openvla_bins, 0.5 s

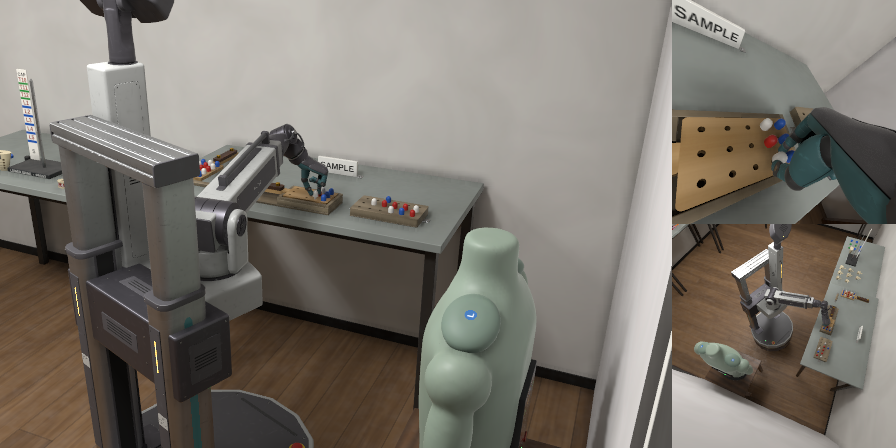R -70 -108 2323, -2 92 40, 93 -14 35, 0, tips 15 36 122, 16 63 122, 7 33 72, -8 29 65, -17 31 57. Base. Camera 1673, 2 -92 -40

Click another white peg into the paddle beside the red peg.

128 130 128 128 128 128 0 128 132 126 128 124 126 128 128 127 128 128 128 128 128 128 128 128 128
